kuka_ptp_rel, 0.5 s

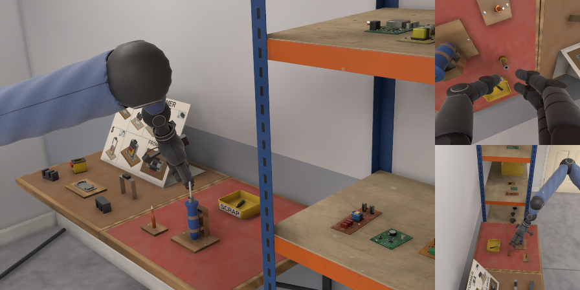R joints 115 47 -118 123 -54 -8 83, 737 -165 139, 36 24 -90, 11 95 30, 27, tips 0 -26 177, 15 24 178, -15 24 178. Torso joints 582. Base. Camera 90 -1566 800, 45 83 -34, 86 -50 -7

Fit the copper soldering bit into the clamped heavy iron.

PTP_REL {A1 1.38, A2 0.99, A3 -0.65, A4 9.42, A5 -1.75, A6 -0.30, A7 5.10}
GRIP(27.2)
